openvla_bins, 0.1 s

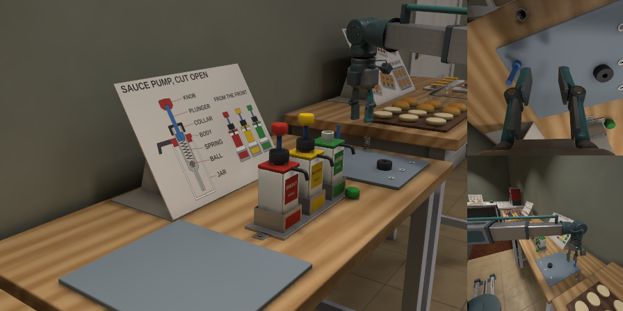R 354 -110 1392, 5 95 31, 58 22 -79, 36. Base. Camera 425, -1 -96 -29

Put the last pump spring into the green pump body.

135 134 143 127 125 130 94 128 128 128
